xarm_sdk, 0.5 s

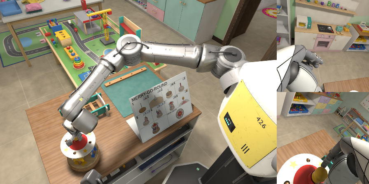R 742 -205 228, 0 -1 -100, 69 -73 1, 22, tips 14 24 134, 16 78 135, 7 47 78, -11 43 69. L 658 139 559, 13 -73 -67, -86 -42 30, 104, tips 9 10 133, 25 -112 135, 7 -113 135, -11 -113 131. Base. Camera 540 265 1009, -13 -67 -73, -99 16 3
right.set_servo_cartesian([741.8, -205.3, 228.5, 179.7, 0.5, 43.5])
right.set_gripper_position(180)
right.move_thumb(14.2, 24.0, 133.9)
right.move_index(16.2, 77.6, 135.3)
right.move_middle(6.5, 46.5, 77.7)
right.move_ring(-10.9, 43.3, 69.2)
left.set_servo_cartesian([657.6, 139.4, 558.7, 156.0, -42.8, -47.0])
left.set_gripper_position(850)
left.move_thumb(8.8, 9.9, 133.1)
left.move_index(24.9, -112.5, 134.8)
left.move_middle(6.5, -112.6, 135.3)
left.move_ring(-11.4, -113.2, 131.3)
base.move(0.0, 0.0, 0.0)

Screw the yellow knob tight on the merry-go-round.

right.set_servo_cartesian([741.9, -205.6, 228.8, 180.1, 0.1, 98.2])
right.set_gripper_position(181)
right.move_thumb(13.9, 23.9, 133.9)
right.move_index(15.9, 77.4, 135.2)
right.move_middle(6.5, 47.5, 80.3)
right.move_ring(-10.9, 43.1, 70.7)
left.set_servo_cartesian([657.9, 138.2, 558.6, 156.1, -42.8, -47.1])
base.move(0.0, 0.1, 0.0)
